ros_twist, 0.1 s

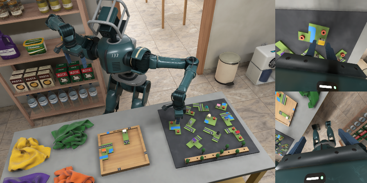R 350 -42 405, 0 0 -100, 0 -100 0, 110. L 213 543 54, 0 0 -100, -89 -45 0, 32. Base. Camera 1008 798 1090, -60 -40 -69, -49 87 -8

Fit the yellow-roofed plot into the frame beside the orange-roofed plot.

right_twist: {linear: {x: 0.000, y: 0.000, z: 0.000}, angular: {x: 0.00, y: 0.00, z: 0.00}}
right_gripper: {position: 0.110}
left_twist: {linear: {x: -0.003, y: -0.003, z: -0.062}, angular: {x: 0.00, y: 0.00, z: 0.00}}
left_gripper: {position: 0.032}
cmd_vel: {linear: {x: 0.000, y: 0.000}, angular: {z: 0.00}}
